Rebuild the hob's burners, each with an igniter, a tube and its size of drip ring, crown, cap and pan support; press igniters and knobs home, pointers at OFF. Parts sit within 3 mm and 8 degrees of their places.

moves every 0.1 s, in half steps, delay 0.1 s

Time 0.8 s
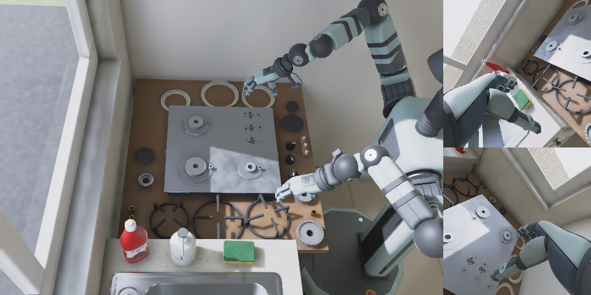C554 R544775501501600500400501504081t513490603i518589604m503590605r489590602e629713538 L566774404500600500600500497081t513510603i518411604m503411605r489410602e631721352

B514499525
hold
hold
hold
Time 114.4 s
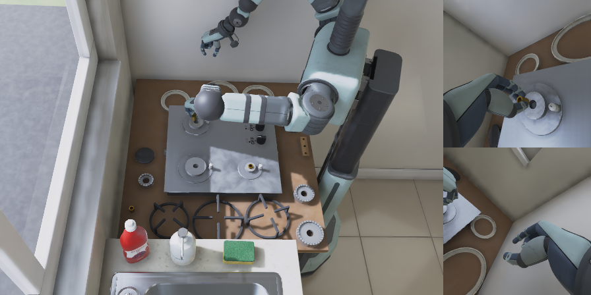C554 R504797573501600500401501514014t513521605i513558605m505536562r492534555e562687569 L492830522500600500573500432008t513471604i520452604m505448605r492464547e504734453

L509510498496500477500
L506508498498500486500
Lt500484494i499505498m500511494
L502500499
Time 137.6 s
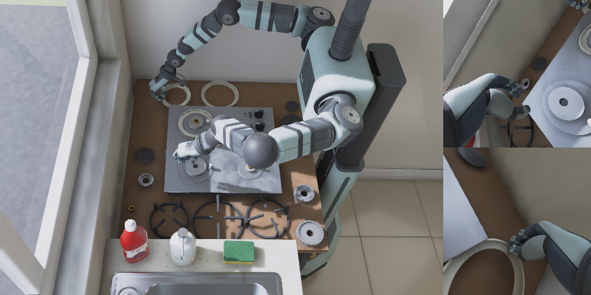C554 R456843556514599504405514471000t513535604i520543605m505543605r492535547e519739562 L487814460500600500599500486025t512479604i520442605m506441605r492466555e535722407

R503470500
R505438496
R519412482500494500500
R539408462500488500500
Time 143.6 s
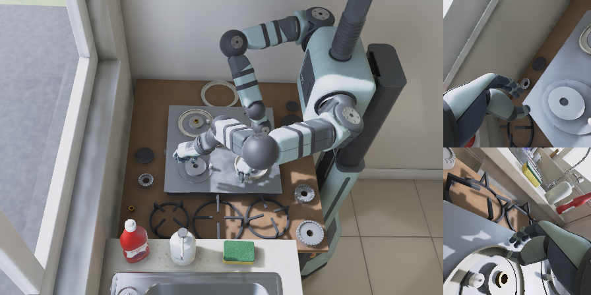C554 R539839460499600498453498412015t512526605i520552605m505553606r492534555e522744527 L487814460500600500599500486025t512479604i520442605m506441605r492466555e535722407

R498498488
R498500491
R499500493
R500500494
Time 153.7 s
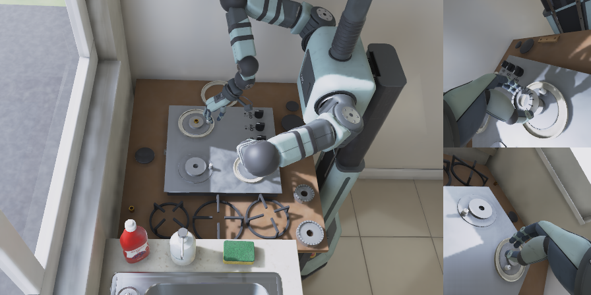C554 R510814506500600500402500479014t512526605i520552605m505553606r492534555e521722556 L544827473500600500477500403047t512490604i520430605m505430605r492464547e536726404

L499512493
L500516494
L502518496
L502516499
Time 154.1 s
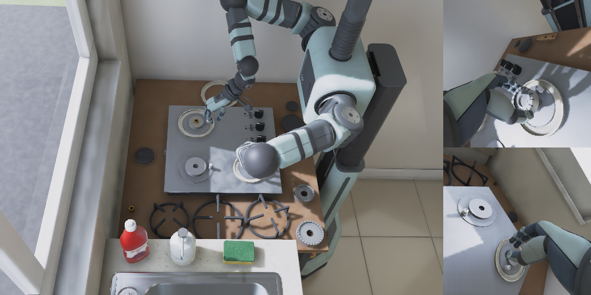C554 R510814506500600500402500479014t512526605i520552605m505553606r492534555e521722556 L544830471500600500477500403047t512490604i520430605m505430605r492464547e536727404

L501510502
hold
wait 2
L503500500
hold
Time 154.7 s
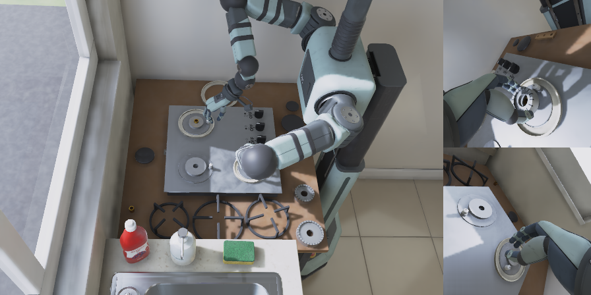C554 R510814506500600500402500479014t512526605i520552605m505553606r492534555e521722556 L544832471500600500477500403047t512490604i520430605m505430605r492464547e536729404

hold
L501498502
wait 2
L503502503500500503500
L503504503
L503506503
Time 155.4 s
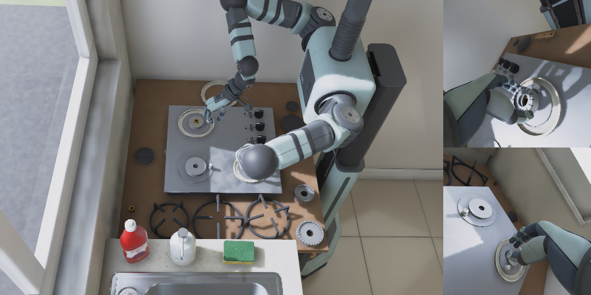C554 R510814506500600500402500479014t512526605i520552605m505553606r492534555e521722556 L544833471499600500477500403047t512490604i520430605m505430605r492464547e536730404

L501506502
L501508502
L503508500
L503506500
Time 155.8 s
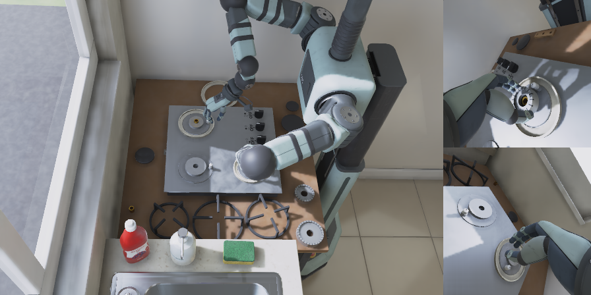C554 R510814506500600500402500479014t512526605i520552605m505553606r492534555e521722556 L544834472499600500477500403047t512490604i520430605m505430605r492464547e535731405

hold
hold
L501498502
Lt502483498i499509500m500508499
Lt500494500i500503500m500503500
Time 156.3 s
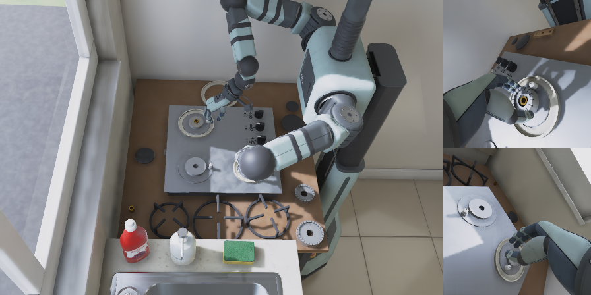C554 R510814506500600500402500479014t512526605i520552605m505553606r492534555e521722556 L544835471499600500477500403047t512490604i520430605m505430605r492464547e535732405

L501500502t500501500i500499500m500499500
hold
Li500499500m500499500
Lt500501500i500499500m500499500
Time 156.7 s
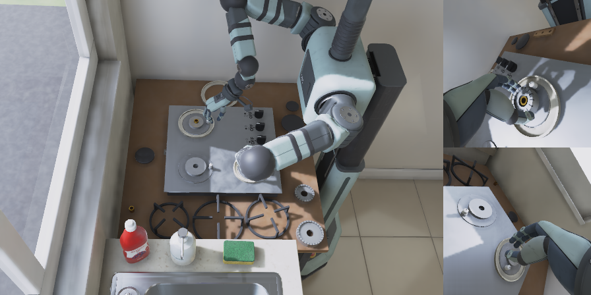C554 R510814506500600500402500479014t512526605i520552605m505553606r492534555e521722556 L544835471499600500477500403051t512492604i520429605m505429605r492464547e535732405

L503494500t500503500i500497500m500497500
L503482500t500508500i500493500m500493500r500501502
L501472502t500507500i500494500m500494500r500501504
L501468502t500504500i500497500m500497500r500502505
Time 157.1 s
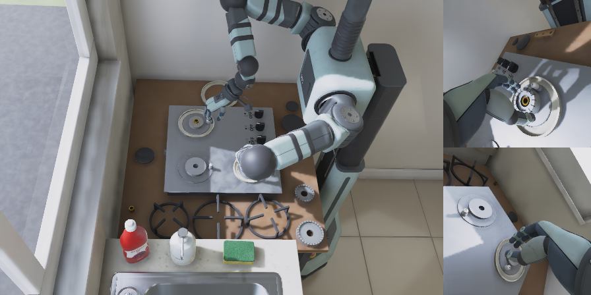C554 R510814506500600500402500479014t512526605i520552605m505553606r492534555e521722556 L544833471499600500477500403060t512496605i520424606m505424605r492465548e535731404

L501470502i499501500r500501505
L504480502m500501500r500501504
Lr500500503
hold
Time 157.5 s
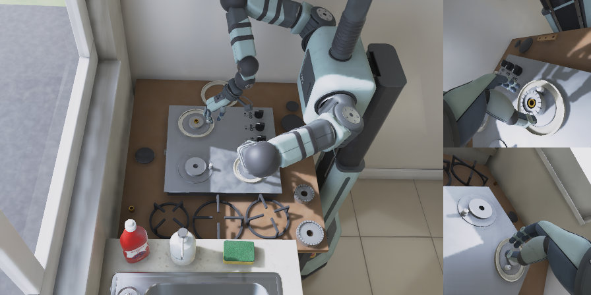C554 R510814506500600500402500479014t512526605i520552605m505553606r492534555e521722556 L544828471499600500477500403063t512499604i520423606m505423605r492466554e537726404

L501500502
B501500500
B508500500
B519500499
B530499499
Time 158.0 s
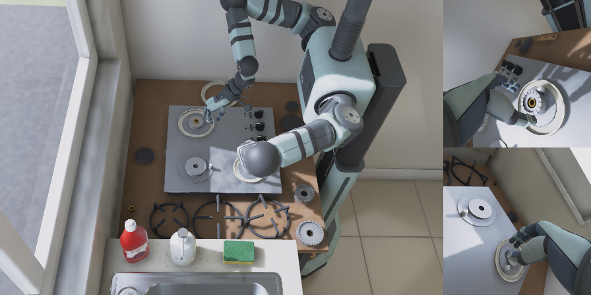C554 R509813506499600500402500479014t512526605i520552605m505553606r492534555e520722556 L543828471499600500477500403063t512499604i520424606m505423605r492466555e536726404

R491504502499500498500 B533499499
B529499499
B518500499
hold
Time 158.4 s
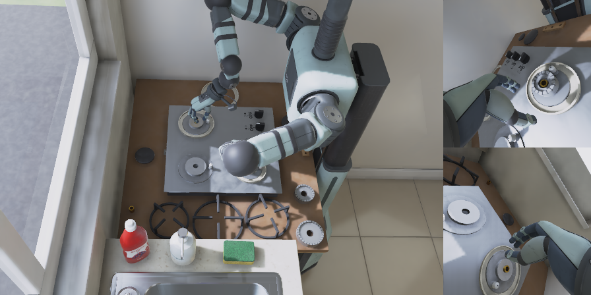C554 R494814506501600500402501479014t512526605i520552605m505553606r492534555e508722557 L528829472500600500477500403063t512499604i520424606m505423605r492466555e523726404

hold
hold
hold
hold
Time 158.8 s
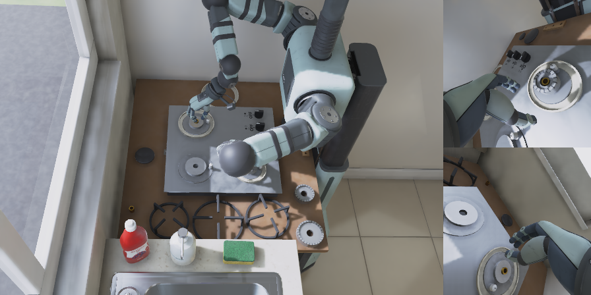C554 R496813506499600500402499479014t512526605i520552605m505553606r492534555e506721556 L530828471498600500477500403063t512499604i520424606m505423605r492466555e521726403

hold
hold
hold
hold
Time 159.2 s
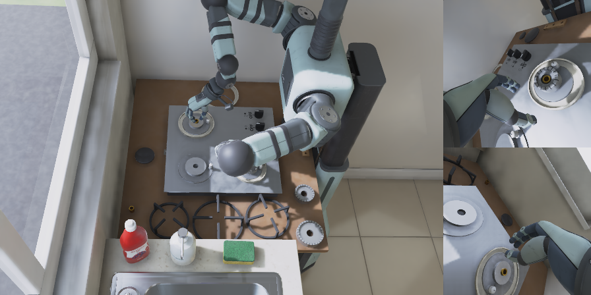C554 R494814506500600500402500480014t512526605i520552605m505553606r492534555e506722557 L528828472499600500477500403063t512499604i520424606m505423605r492466555e521726404

hold
L477500491500490500500t501496500i500503500m500503500
L449500480500476500500t501493500i500506500m500507500
L423500465500454500500t500490500i500509500m500510500
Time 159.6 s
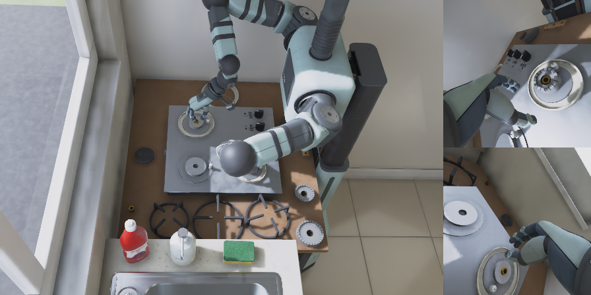C554 R495814506500600500402500479014t512526605i520552605m505553606r492534555e506722557 L527828471499600500479500402062t512498604i520424606m505424605r492466555e522726403

L406500457500436500500t500489500i500511500m500511500
L399500452500424500500t500489500i500511500m500511500
L403500454498418501500t500497500i500501500m500502500
L404500458498412501500t501491499i500504499m500505499r500500499e516516479
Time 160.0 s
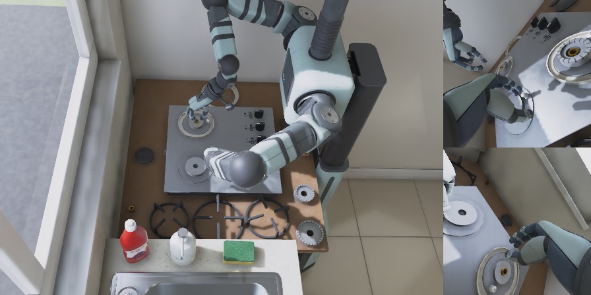C554 R494814506500600500402500479014t512526605i520552605m505553606r492534555e506722557 L508828462500600500522500402038t513487605i520436606m505436605r492466555e528726395

L409500461500412500500t500501500i500503500m500502500r500500501
L412500462500412500500t500497500m500503500
L416500463498414501500t500496500i500503500m500503500r500500501
L416500463498414501500t501486497i500506499m500507498r500500498
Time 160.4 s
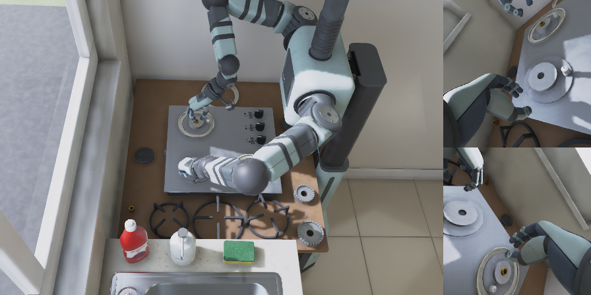C554 R494814506500600500402500479014t512526605i520552605m505553606r492534555e506722557 L488829452500600500577499436031t513483604i520440605m505439605r492466556e529729393

L414500463498412501500t500499500i501500500m501500500r500500499e463508542
L414500463498412501500i500499500
L409498461498412501500m500497501r500500501
L405498460498414501500i500499500
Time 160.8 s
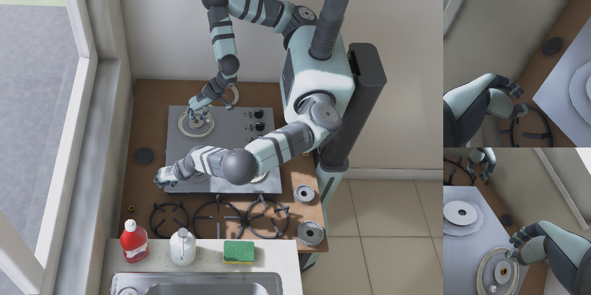C554 R494814506500600500402500479014t512526605i520552605m505553606r492534555e506722557 L469829444501600499600499495023t513477604i520442605m506442605r492466555e522730402

L404502458500416500500
L412512462500426500500
L426522466498438501500e467552597
L440530472498452501500e474556596
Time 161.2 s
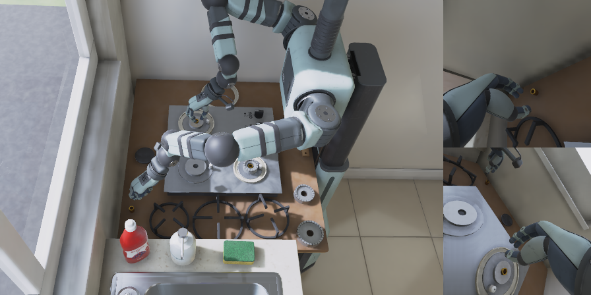C554 R494814506500600500402500479014t512526605i520552605m505553606r492534555e506722557 L449830435501600500585499552027t513480604i520441605m505441605r492466555e512736419

L464538486498468501500
L486540493498482501500
L499526498
L502512499
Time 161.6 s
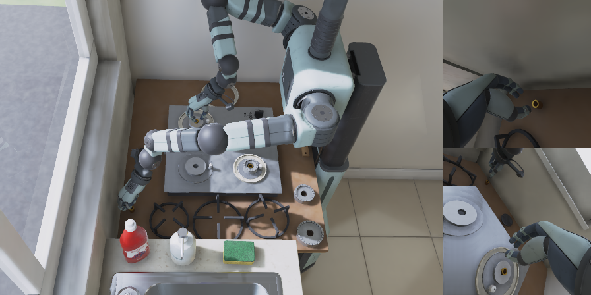C554 R494814506500600500402500479014t512526605i520552605m505553606r492534555e506722557 L440838430501600500568500573027t513481604i520441605m505441605r492466555e508748434

L503504500501500502500
L503502500
L503500500
hold
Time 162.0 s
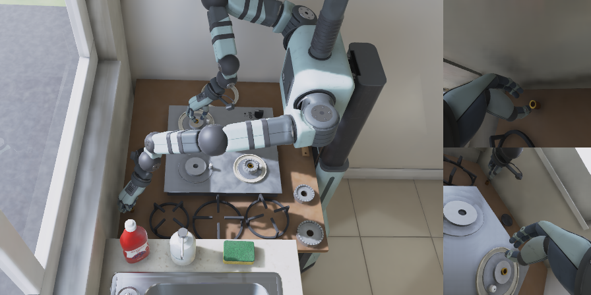C554 R494814506500600500402500479014t512526605i520552605m505553606r492534555e506722557 L439840430500600500568500573027t513481604i520441605m505441605r492466555e508750435

hold
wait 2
L504496499
hold
hold
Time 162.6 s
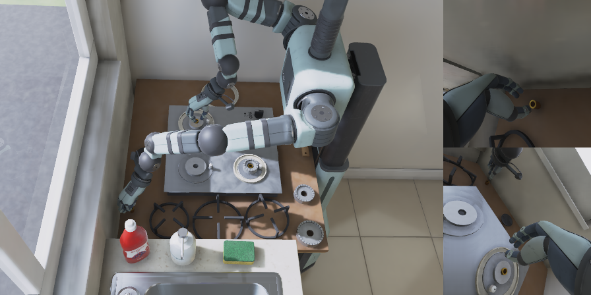C554 R494814506500600500402500479014t512526605i520552605m505553606r492534555e506722557 L439840430500600500568500573027t513481604i520441605m505441605r492466555e508750435

hold
L507506502
L510516505
L508526506
L505532503
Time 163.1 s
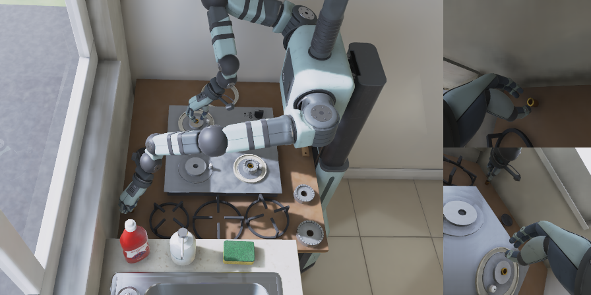C554 R494814506500600500402500479014t512526605i520552605m505553606r492534555e506722557 L440843431500600500568500573027t513481604i520441605m505441605r492466555e508751435

L504532502
L503524500
L503512500
hold
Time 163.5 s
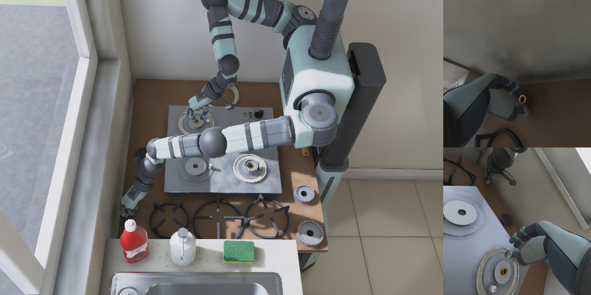C554 R494814506500600500402500479014t512526605i520552605m505553606r492534555e506722557 L440849431500600500568500573027t513481604i520441605m505441605r492466555e509757438

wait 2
Lt500496500i500503500m500503500
Lt500495500i500505500m500505500
Lt500495500
Lt500496500i500505500m500505500
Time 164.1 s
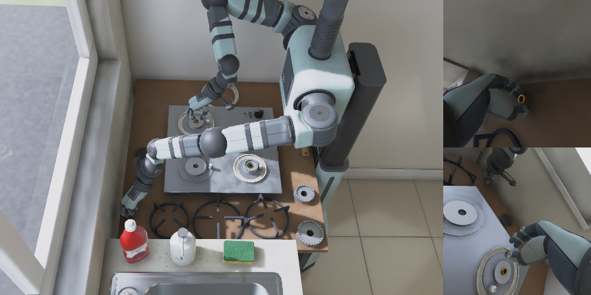C554 R494814506500600500402500479014t512526605i520552605m505553606r492534555e506722557 L440850431500600500568500573023t513478604i520443605m505443605r492466555e509758438

Lt500496500i500505500m500505500
Lt500496500
Lt500496499m500502499
Lt501489496i499505498m500504498r500500498
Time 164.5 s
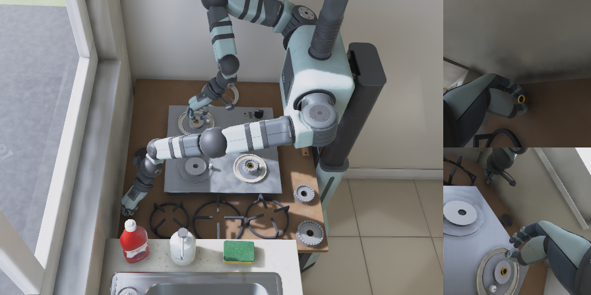C554 R494814506500600500402500479014t512526605i520552605m505553606r492534555e506722557 L440849431500600500568500573013t513474605i520448606m505449605r492466555e509758438

Lt502482493i498508496m500507496
Li498509496r500500497
Lt502484494i498511496m500508497
Lr500500498
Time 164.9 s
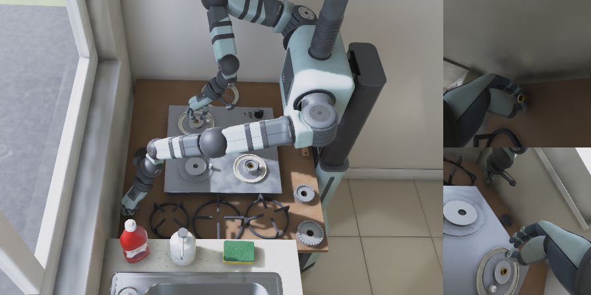C554 R494814506500600500402500479014t512526605i520552605m505553606r492534555e506722557 L440849431500600500568500573009t513471603i520448605m505450604r492466553e509758438

Lr500500498
Lr500500498
hold
L504492502r500500498
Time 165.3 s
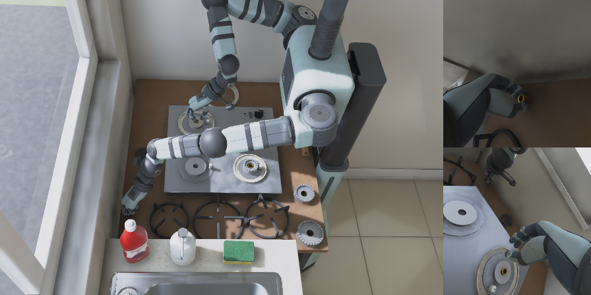C554 R494814506500600500402500479014t512526605i520552605m505553606r492534555e506722557 L440850431500600500568500573009t513471604i520448605m506451605r492466551e509758438

L504480502
L504464499500502500500
L506448500500506500500r500499498
L519436510500514500500
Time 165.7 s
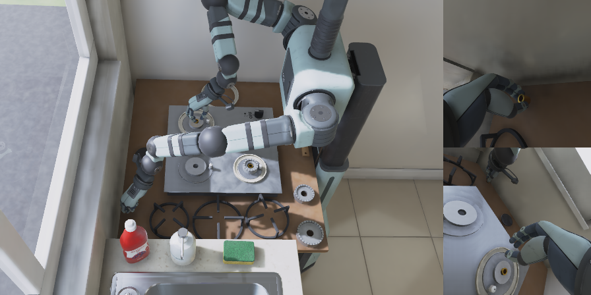C554 R494814506500600500402500479014t512526605i520552605m505553606r492534555e506722557 L440845431500600500569500572009t513471604i520448605m506451605r492466549e509754436

L540428526500526500500e505422441
L563434543500538500500e512426434
L586456561500550500500r500499499
L601480572500558497500
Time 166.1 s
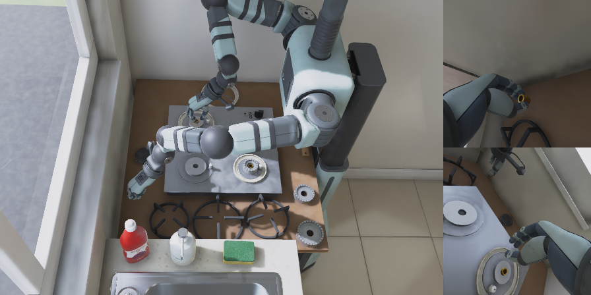C554 R494814506500600500402500479014t512526605i520552605m505553606r492534555e506722557 L449831438499600500583501556009t513471604i520448605m506451605r492465547e510738424

L609488578500562497500
L609492578502564499500
L607492577502562499500
L603492575502556499500e507488489
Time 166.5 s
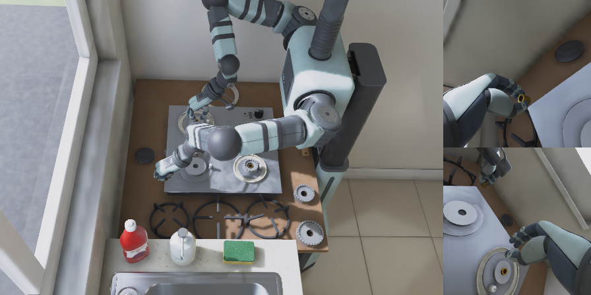C554 R494814506500600500402500479014t512526605i520552605m505553606r492534555e506722557 L471828454499600500599501513009t513471604i520448605m506451605r492464547e514728417

L599492573500550500500e500498500
L587496562500538500500
L567504548502524499500
L543510532502512499500
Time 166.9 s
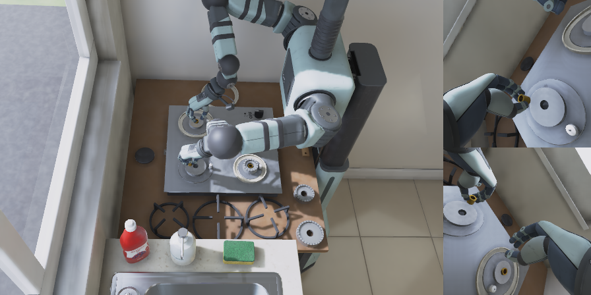C554 R494814506500600500402500479014t512526605i520552605m505553606r492534555e506722557 L491827468499600500598501480009t513471604i520448605m506451605r492464547e514727417

L519510516
L507510505
L503508500
hold
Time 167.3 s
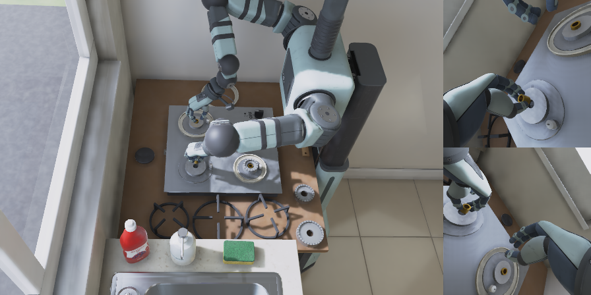C554 R494814506500600500402500479014t512526605i520552605m505553606r492534555e506722557 L494830471500600500597500477009t513471604i520448605m506451605r492464547e512729420

hold
hold
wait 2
L498500501
hold
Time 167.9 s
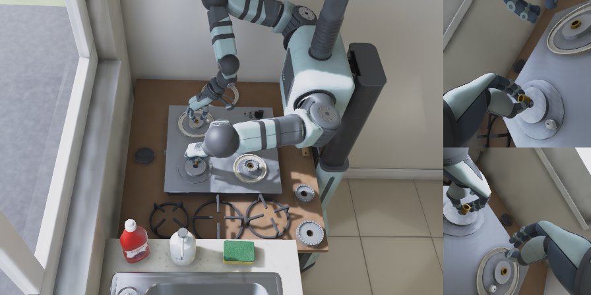C554 R494814506500600500402500479014t512526605i520552605m505553606r492534555e506722557 L494830471500600500597500477009t513471604i520448605m506451605r492464547e512729420

hold
hold
L502504496505500488500
L501510492510500478500
L501510492511500482500
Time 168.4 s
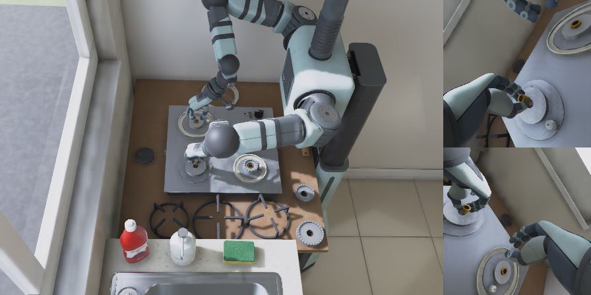C554 R494814506500600500402500479014t512526605i520552605m505553606r492534555e506722557 L494831471503600502597497477009t513471604i520448605m506451605r492464547e513729418

L502508496507500489500
L503504500503500495500
hold
L501500502
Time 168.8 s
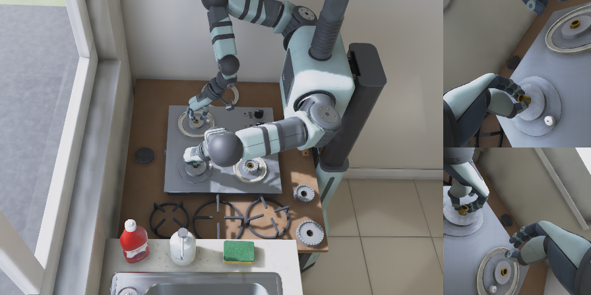C554 R494814506500600500402500479014t512526605i520552605m505553606r492534555e506722557 L494833470513599507597489477009t513471604i520448605m506451605r492464547e515730413

hold
hold
hold
L503500500
L503502500497500500500
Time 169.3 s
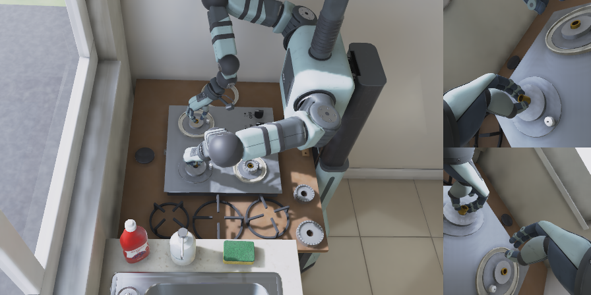C554 R494814506500600500402500479014t512526605i520552605m505553606r492534555e506722557 L494833470513599508597489477009t513471604i520448605m506451605r492464547e515730413

L500504500
L498504501
L500504500
L499502498
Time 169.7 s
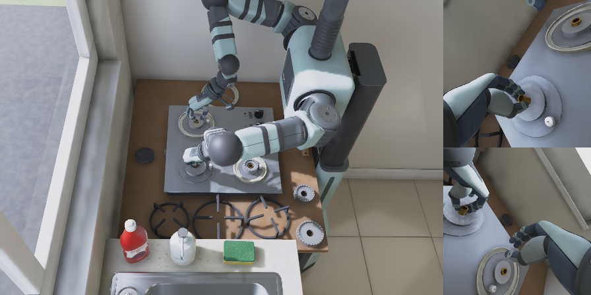C554 R494814506500600500402500479014t512526605i520552605m505553606r492534555e506722557 L494834470513599506597489477009t513471604i520448605m506451605r492464547e514731414

L499502498498500504500
L503502500496500508500
L507502502495500512500
L508502504494500518500
